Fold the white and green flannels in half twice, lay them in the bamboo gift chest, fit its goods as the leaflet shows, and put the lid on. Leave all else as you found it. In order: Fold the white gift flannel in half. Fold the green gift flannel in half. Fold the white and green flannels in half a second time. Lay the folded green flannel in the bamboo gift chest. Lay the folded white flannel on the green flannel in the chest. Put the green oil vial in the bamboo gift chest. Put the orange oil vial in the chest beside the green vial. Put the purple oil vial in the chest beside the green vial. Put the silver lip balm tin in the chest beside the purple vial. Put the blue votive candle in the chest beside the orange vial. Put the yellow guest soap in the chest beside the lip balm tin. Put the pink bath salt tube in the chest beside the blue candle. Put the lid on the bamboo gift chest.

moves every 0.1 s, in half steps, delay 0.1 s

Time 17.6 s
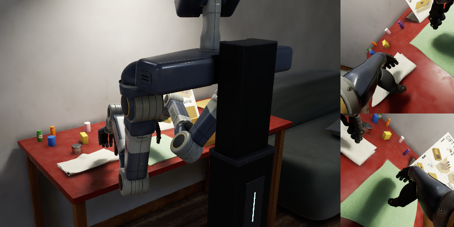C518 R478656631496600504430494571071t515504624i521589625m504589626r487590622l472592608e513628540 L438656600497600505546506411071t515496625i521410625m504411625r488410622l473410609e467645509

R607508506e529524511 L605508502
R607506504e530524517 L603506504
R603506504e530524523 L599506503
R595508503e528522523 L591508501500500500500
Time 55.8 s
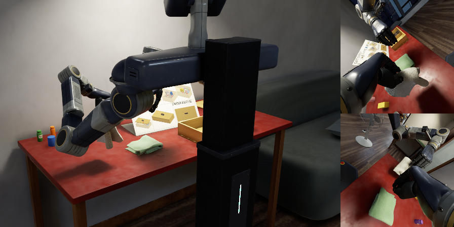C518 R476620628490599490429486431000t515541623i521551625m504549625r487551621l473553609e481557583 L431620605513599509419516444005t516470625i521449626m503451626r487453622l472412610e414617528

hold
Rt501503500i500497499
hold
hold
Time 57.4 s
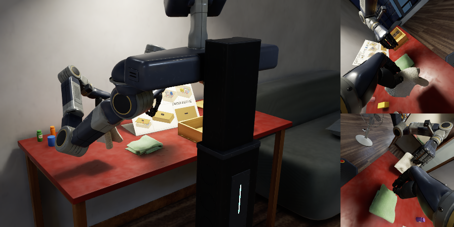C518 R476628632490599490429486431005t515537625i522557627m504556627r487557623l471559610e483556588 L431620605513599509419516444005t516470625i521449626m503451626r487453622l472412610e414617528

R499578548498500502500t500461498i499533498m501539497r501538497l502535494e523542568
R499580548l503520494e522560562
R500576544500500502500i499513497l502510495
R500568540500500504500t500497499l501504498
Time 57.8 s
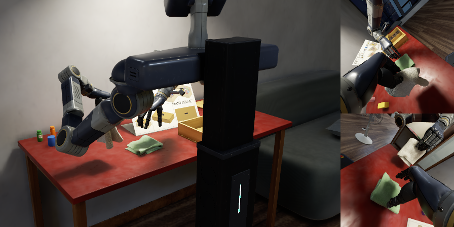C518 R475646643489599488429484431087t515494625i521591628m504600625r487600622l471598606e488564603 L431620605513599509419516444005t516470625i521449626m503451626r487453622l472412610e414617528

R501556528
R501542514
R500524504
hold
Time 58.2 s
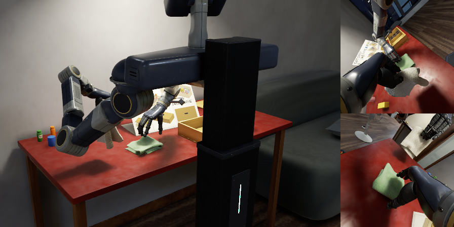C518 R475658649488598488429482432092t515492624i521598627m504601625r487602622l472601604e492575611 L431620605513599509419516444005t516470625i521449626m503451626r487453622l472412610e414617528

hold
hold
R502498498
hold
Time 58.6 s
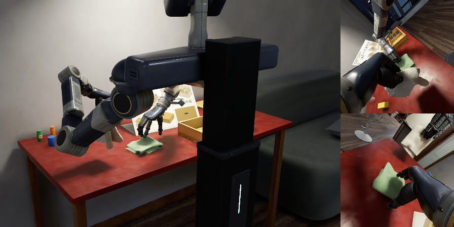C518 R475658649487598488429483432092t515492624i521598627m504601625r487602622l472601604e492575611 L431620605513599509419516444005t516470625i521449626m503451626r487453622l472412610e414617528

R502498496
hold
hold
hold
R504518496t500506500i500498498m500494500r500495500l500496502
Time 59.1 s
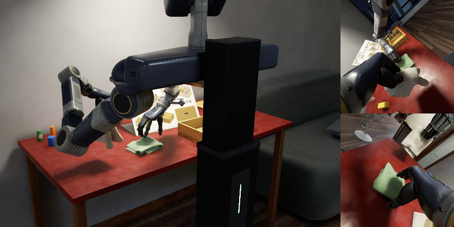C518 R475658648487598488429483432092t515492624i521598627m504601625r487602622l472601604e492575611 L431620605513599509419516444005t516470625i521449626m503451626r487453622l472412610e414617528

R505540491i500495498
R505546491t500505500i500494499m500494500r500495500
R503540494t500504500m500495501r500495500l500496502
R502530496t500507501
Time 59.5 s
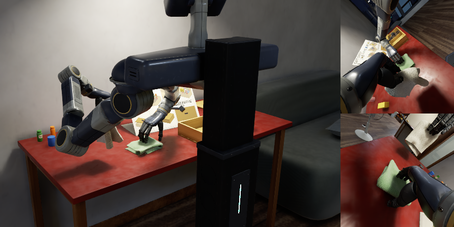C518 R476667647488598488429483431080t515499624i521592625m504594625r487595621l472596606e493581611 L431620605513599509419516444005t516470625i521449626m503451626r487453622l472412610e414617528

R502518498t500503500m500498500l500498501
R502514498t500505501i500498500r500494500l501495502
Rt500510501i500495501m500498500
Rt500502500i501501500m500499500r500501500l500501500
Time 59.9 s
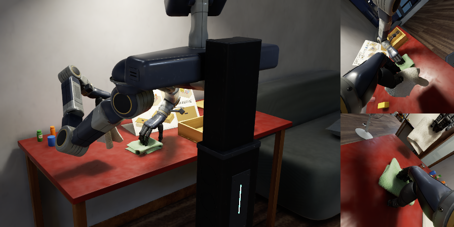C518 R475668647488599489429484431077t515500625i521591626m504593625r487589621l473591609e493582611 L431620605513599509419516444005t516470625i521449626m503451626r487453622l472412610e414617528

hold
hold
Rm499499500
Rt499506500i500498499m499496500r500495500l500495501
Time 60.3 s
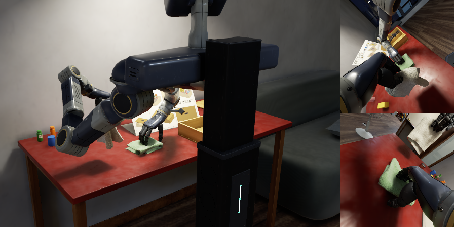C518 R475668647489599489429484431077t516500624i521592626m504593625r487593622l472593608e493582611 L431620605513599509419516444005t516470625i521449626m503451626r487453622l472412610e414617528

R502510498494502505500t499507500i500496500m500495500
R504510498493502507500i500495500m500495500r500495500l500495501
R502510498493500509500t500508500i500494500m500495500r500495500
R502510496493500507500t500508501i500495500m500495500r500495500l499502499
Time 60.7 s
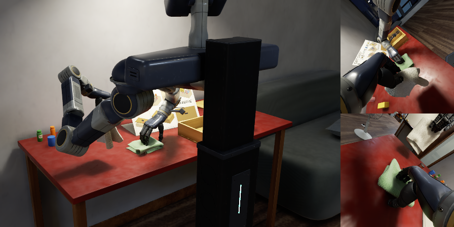C518 R476668648486598487429481432071t516501624i521587625m504588625r487587621l473583611e494583612 L431620605513599509419516444005t516470625i521449626m503451626r487453622l472412610e414617528

R499512494493500507500i500495500m500495500r500495500l499503498
R499512494493500507500t500508501i500494500m500495500r500495500l499503498
R501514494493500507500t500508500m500495500r500495500l499503498
R502514496491500509500i500495500m500495500r500495500l499508498
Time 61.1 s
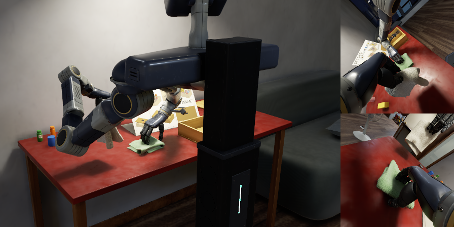C518 R476667648484598485429478433066t515501624i521581625m504583625r487580622l473582611e495583613 L431620605513599509419516444005t516470625i521449626m503451626r487453622l472412610e414617528

R502514496491500509500i500495500m500495500r500495500
R499516494491498509500t500508500i500495500m500495500r500495500
R497516492491498511500t499508501i500495500m500495500r500495500
R499518490489500511500i500495500m500495500r500495500
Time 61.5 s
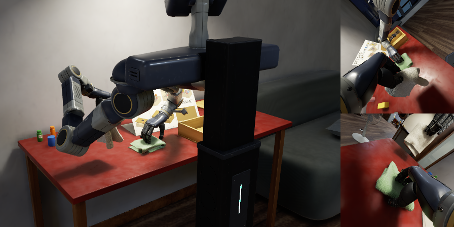C518 R476667648481597482431474433058t516503624i521576625m504577625r487574622l472590609e497584616 L431620605513599509419516444005t516470625i521449626m503451626r487453622l472412610e414617528

R499518492487500511500t499508501i500495500m500495500r500495500
R499520492487500513500i500495500m500495500r500495500
R499522492485500515500i500495500m500495500r500495500
R497524492483500516500i500495500m500495500r500495500
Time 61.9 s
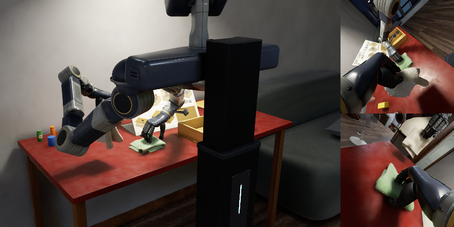C518 R476666648476594477432467435053t516502624i521569625m504571625r487568622l472590609e500586618 L431620605513599509419516444005t516470625i521449626m503451626r487453622l472412610e414617528

R497526490483500516500t499503500i500495500m500495500r500495500
R497528488482500518500i500495500m500495500r500495500
R497530488482500518500i500495500m500495500r500495500
R497532486484500518500i500495500m500495500r500495500
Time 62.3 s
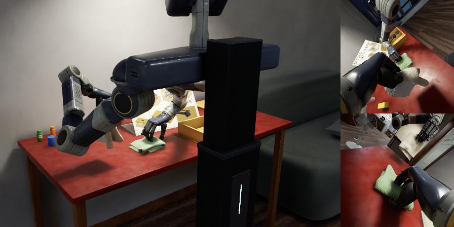C518 R477665649469591471434458437045t517504624i521563625m504564625r487562622l472590609e506589622 L431620605513599509419516444005t516470625i521449626m503451626r487453622l472412610e414617528

Ri500495500m500495500r500495500
R494532484489500509500i500495500m500495500r500495500
Ri500495500m500495500r500495500
Ri500495500m500495500r500495500
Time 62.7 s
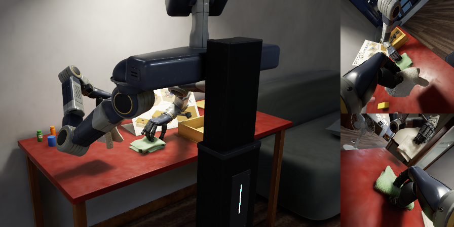C518 R477666649467589468436454439034t517509623i521557626m504558626r488556622l472590609e508590623 L431620605513599509419516444005t516470625i521449626m503451626r487453622l472412610e414617528

Ri500494500m500495500r500495500
Ri500494500m500495500r500495500
Ri500494499m500494500r500495500
R494526484496500504500i500494498m500494499r500496500
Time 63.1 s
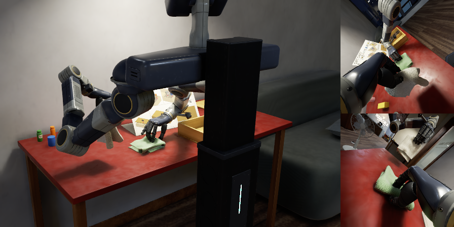C518 R476666649466588468436453439027t516511623i521552626m504553626r488550622l472590609e508591624 L431620605513599509419516444005t516470625i521449626m503451626r487453622l472412610e414617528

R492512483504500496500m500494499e483490490
R492494483513500485500t500515500i499493498m500497498
R492476485518500480500t501529496i498489495m500496497l501499500
R493460487520498480500t503540491i498484493m501494496
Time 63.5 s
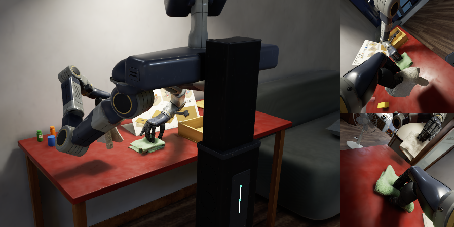C518 R475664647477594477431467435011t515520624i520545623m504547624r488547622l472590609e498583617 L430620605513599509419516444005t516470625i521449626m503451626r487453622l472412610e414617528

R495456488522498480500t503532490i499485492m501491496l500498501
R495454490520500480500t504529491l500498501
R493434491513500487500t504530490e472446461 Le500500502
R493416491l500499500e486438477
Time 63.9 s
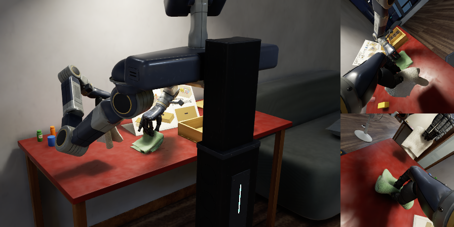C518 R474653645490599491429486431006t515524624i520544623m506546624r488547622l472588610e488571605 L431620605513599509419516444005t516470625i521449626m503451626r487453622l472412610e414617528

R493414491t504531489l500501500
R493418489
R493432491
R495450492 L502500498
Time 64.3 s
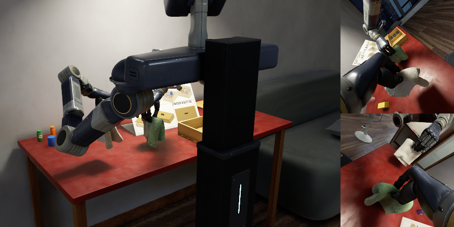C518 R472635644490599491429486431006t515524624i520545624m506546624r488547622l472588610e487560600 L431620605513599509419516444005t516470625i521449626m503451626r487453622l472412610e414617528

R497474494
hold
hold
hold
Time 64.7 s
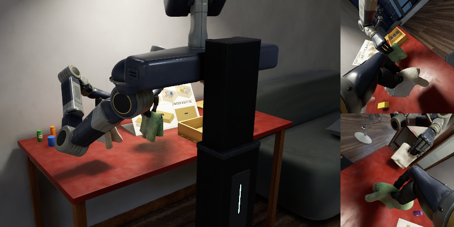C518 R471632643490599491429486431006t515524624i520545624m506546624r488547622l472588610e486559599 L431620605513599509419516444005t516470625i521449626m503451626r487453622l472412610e414617528

hold
hold
hold
hold
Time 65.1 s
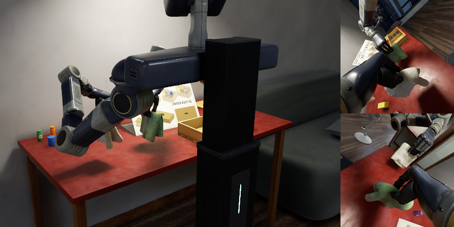C518 R471632643490599490429486431006t515524624i520545624m506546624r488547622l472588610e486559599 L431620605513599509419516444005t516470625i521449626m503451626r487453622l472412610e414617528

hold
hold
hold
hold
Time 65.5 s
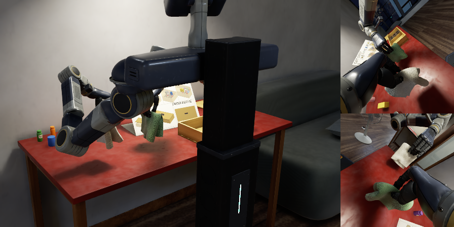C518 R471632643490599490429486431006t515524624i520545624m506546624r488547622l472588610e486559599 L431620605513599509419516444005t516470625i521449626m503451626r487453622l472412610e414617528

hold
hold
hold
hold
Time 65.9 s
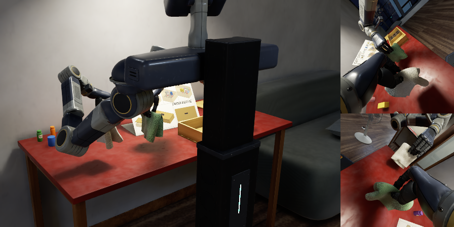C518 R471632643490599490429486431006t515524624i520545624m506546624r488547622l472588610e486559599 L431620605513599509419516444005t516470625i521449626m503451626r487453622l472412610e414617528

hold
hold
hold
hold
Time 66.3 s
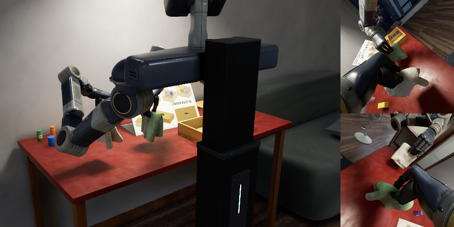C518 R471632643490599490429486431006t515524624i520545624m506546624r488547622l472588610e486559599 L431620605513599509419516444005t516470625i521449626m503451626r487453622l472412610e414617528

hold
hold
hold
hold
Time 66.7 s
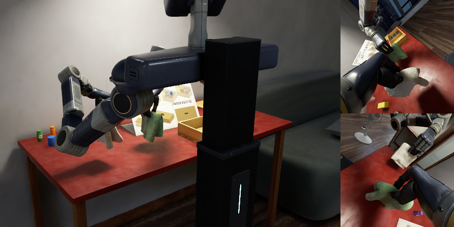C518 R471632643490599490429486431006t515524624i520545624m506546624r488547622l472588610e486559599 L431620605513599509419516444005t516470625i521449626m503451626r487453622l472412610e414617528

hold
hold
hold
Re494526497
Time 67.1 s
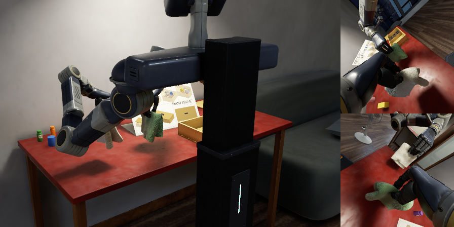C518 R471632643490599490429486431006t515524624i520545624m506546624r488547622l472588610e486559599 L431620605513599509419516444005t516470625i521449626m503451626r487453622l472412610e414617528

Re489544493
R502500500e491546495
R502498498500506500500e491542489
R505492489500518502500e488528477
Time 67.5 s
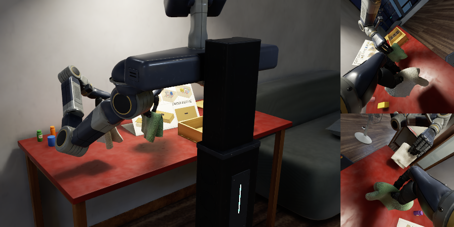C518 R471632643490599490428486432006t515524624i520545624m506546624r488547622l472588610e484566598 L431620605513599509419516444005t516470625i521449626m503451626r487453622l472412610e414617528

R506488483500530504500e487498467
R506486481502536504500
R506484481502536504500
R506486483500534502500
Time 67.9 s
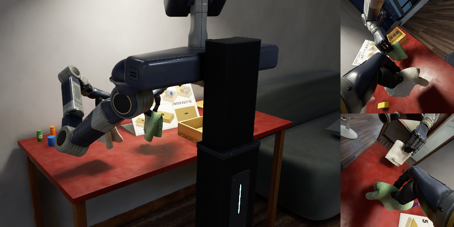C518 R472629640485599495413485453006t514524623i520545624m506546624r487547622l472588610e481566589 L431620605513599509419516444005t516470625i521449626m503451626r487453622l472412610e414617528

R506486483500534502500
R506486483502536504500
R506486481502536504500e494476456
R506486481500534502500e496474458
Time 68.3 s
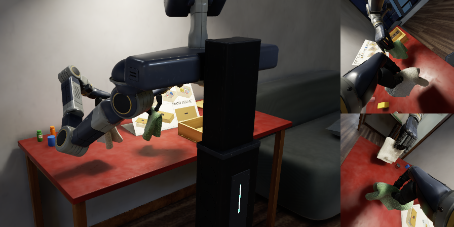C518 R473626636482598500404483478006t513525623i520545624m506546625r487548622l472588610e479561579 L431620605513599509419516444005t516470625i521449626m503451626r487453622l472412610e414617528

R506486481500534502500e498476456
R506486483502534502500t505531490e497486448
R506486483502536502500e496502442
R506486481502536504500e496516436
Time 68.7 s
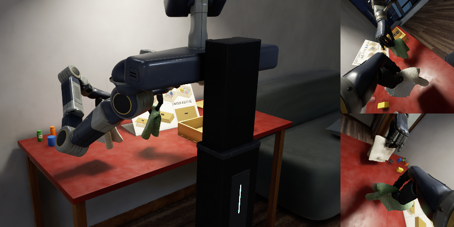C518 R474623633481598506402481504006t512525623i520545624m506547625r487548622l472588610e478558568 L431620605513599509419516444005t516470625i521449626m503451626r487453622l472412610e414617528

R506486481502534504500e497524432
R504486483502534502500t506530489e503528431
R505488485500530502500e504524435
R505494491500518502500e505512467
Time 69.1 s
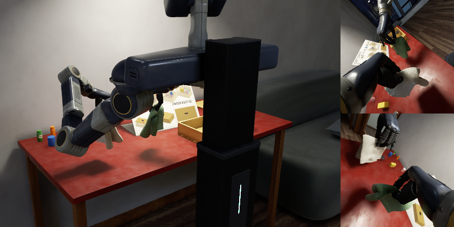C518 R475620630481598511406479526006t511525624i520545624m507547625r487548622l472588610e478562556 L431620605513599509419516444005t516470625i521449626m503451626r487453622l472412610e414617528

R504498498e501506490
hold
hold
hold
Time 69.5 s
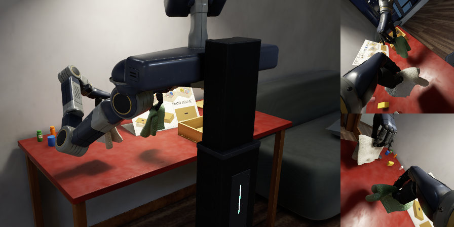C518 R475620629481597512408478531006t511525623i520545624m507547625r487548622l472588610e479564551 L431620605513599509419516444005t516470625i521449626m503451626r487453622l472412610e414617528

hold
hold
Re498530500
Re498576496 Le500500502
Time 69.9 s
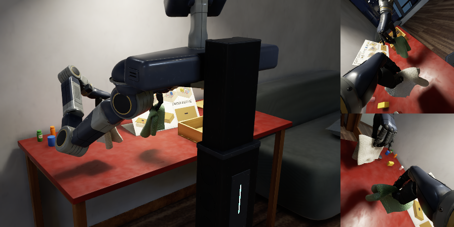C518 R475620629481597512408478531006t511525623i520545624m507547625r487548622l472588610e479566551 L431620605513599509419516444005t516470625i521449626m503451626r487453622l472412610e414617528

Re502602498
Re508604503
R502500500500500502500e515602509
Re519596510
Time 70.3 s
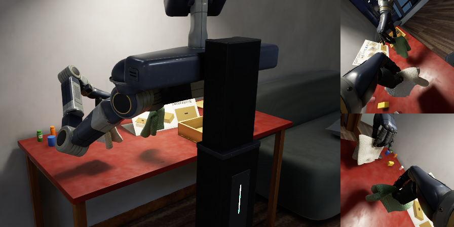C518 R475620629481597513407478531006t511525623i520545624m507547625r487548622l472588610e480589551 L431620605513599509419516444005t516470625i521449626m503451626r487453622l472412610e414617528

Re526592516
Re532590521
Re537584525
Re541580528
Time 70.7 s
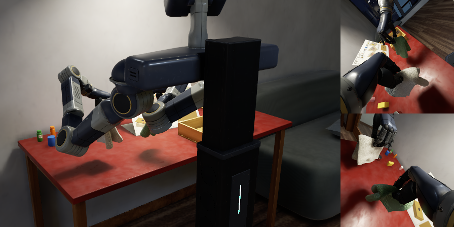C518 R475620629481597513408478531006t511525623i520545624m507547625r487548622l472588610e488609555 L431620605513599509419516444005t516470625i521449626m503451626r487453622l472412610e414617528

Re543574532
Re547568534
Re550562535
Re552556537
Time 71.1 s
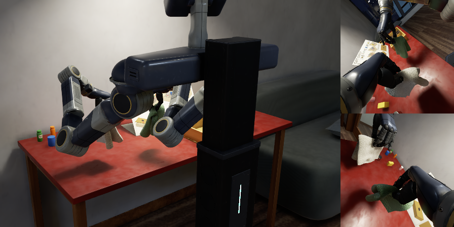C518 R475620629481597513408478531006t511525623i520545624m507547625r487548622l472588610e498624562 L431620605513599509419516444005t516470625i521449626m503451626r487453622l472412610e414617528

Re552548537
Re552542537
Re550538537
Re550532537
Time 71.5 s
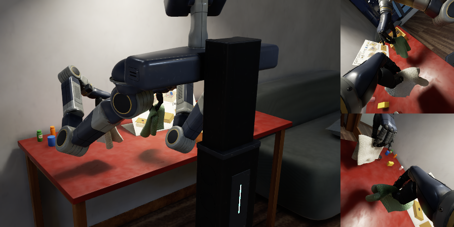C518 R475620629481597513408478531006t511525623i520545624m507547625r487548622l472588610e510634570 L431620605513599509419516444005t516470625i521449626m503451626r487453622l472412610e414617528

Re548526536
Re545522534
Re545518534
Re541514530
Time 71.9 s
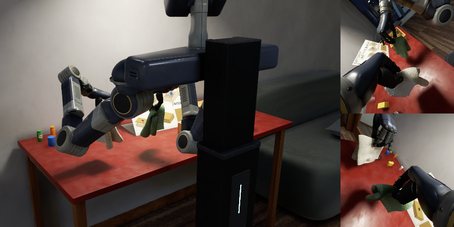C518 R475620629481597513408478531006t511525623i520545624m507547625r487548622l472588610e520639578 L431620605513599509419516444005t516470625i521449626m503451626r487453622l472412610e414617528

R502500498
hold
hold
hold
hold
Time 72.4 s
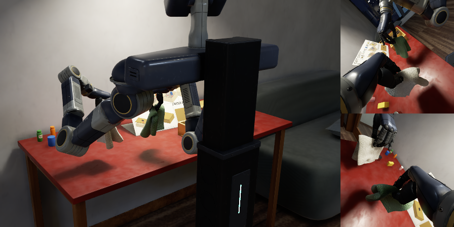C518 R475620629481597512408478531006t511525623i520545624m507547625r487548622l472588610e523640580 L431620605513599509419516444005t516470625i521449626m503451626r487453622l472412610e414617528

hold
hold
B501498500
B504492500
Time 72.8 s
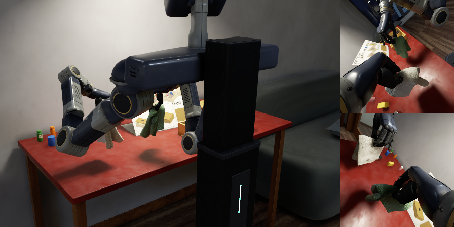C518 R475620629481597513408478531006t511525623i520545624m507547625r487548622l472588610e523640580 L431620605513599509419516444005t516470625i521449626m503451626r487453622l472412610e414617528

B510482501
B516471501
B521461501
B524453502
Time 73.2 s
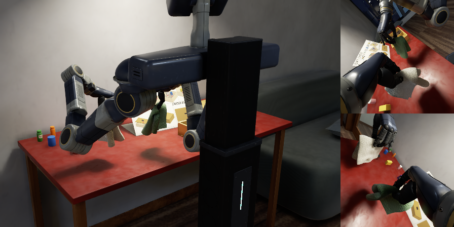C518 R479620639481597513407478531006t511525623i520545624m507547625r487548622l472588610e529640592 L435620614513599509419516443005t516470625i521449626m503451626r487453622l472412610e420617540

B527448502
B529446502
B530445502
B529446502
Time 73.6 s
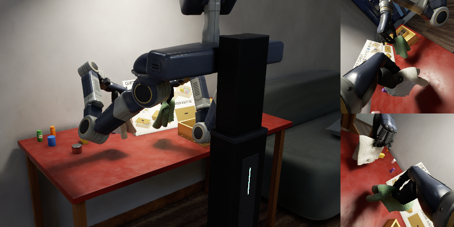C518 R490620663481597512407478530006t511525623i520545624m507547625r487548622l472588610e539640617 L446620638513599509419516443005t516470625i521449626m503451626r487453622l472412610e431617564

B526450502
B523456501
B520463501
B515472501
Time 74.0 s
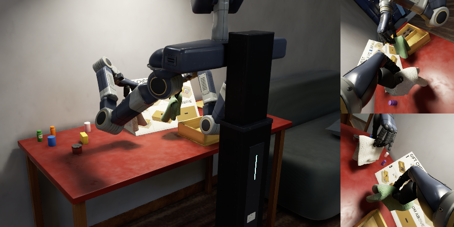C518 R499620685480597512407478530006t511525623i520545624m507547625r487548622l472588610e549640638 L456620661513599509420516443005t516470625i521449626m503451626r487453622l472412610e440617584

B509483501
B503493500
hold
hold
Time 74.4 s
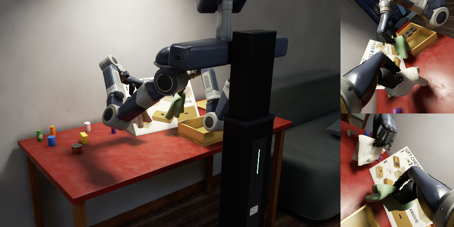C518 R502620692480597512407478530006t511525623i520545624m507547625r487548622l472588610e551640642 L458620667513599509420515442005t516470625i521449626m503451626r487453622l472412610e442617589

hold
hold
hold
hold
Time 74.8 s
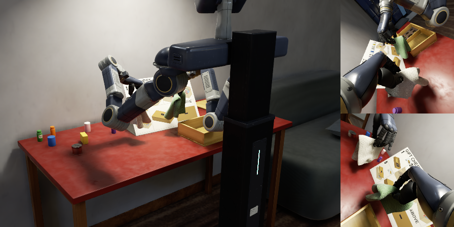C518 R502620691481597512407478530006t511525623i520545624m507547625r487548622l472588610e551640642 L458620666513599509420516442005t516470625i521449626m503451626r487453622l472412610e442617589

hold
hold
hold
hold
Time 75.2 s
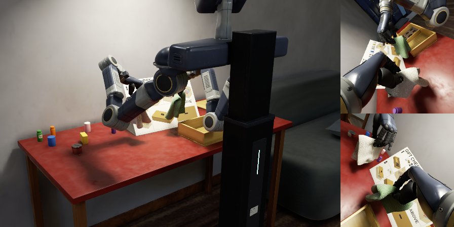C518 R502620691481597512407478530006t511525623i520545624m507547625r487548622l472588610e551640642 L458620666513599509420516442005t516470625i521449626m503451626r487453622l472412610e442617589

hold
hold
hold
hold
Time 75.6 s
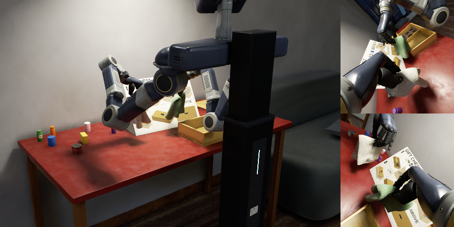C518 R502620691481597512407478530006t511525623i520545624m507547625r487548622l472588610e551640642 L458620666513599509420516442005t516470625i521449626m503451626r487453622l472412610e442617589

hold
hold
hold
hold
